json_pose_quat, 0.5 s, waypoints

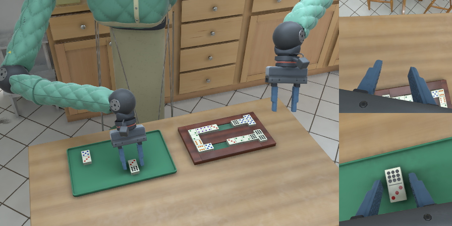R 745 106 885, 48 19 -86, 36 -93 0, 47. L 683 564 1105, 54 2 -84, 5 -100 0, 47. Camera 1547 276 1809, -76 -5 -65, -7 100 1
{"right": {"position": [0.745, 0.106, 0.885], "rotation": [0.050, -0.948, -0.177, -0.261], "gripper": 0.047}, "left": {"position": [0.683, 0.564, 1.105], "rotation": [0.006, -0.959, -0.024, -0.284], "gripper": 0.047}}

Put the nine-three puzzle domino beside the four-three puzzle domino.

{"right": {"position": [0.745, 0.107, 0.885], "gripper": 0.016}, "left": {"position": [0.682, 0.565, 1.104]}}
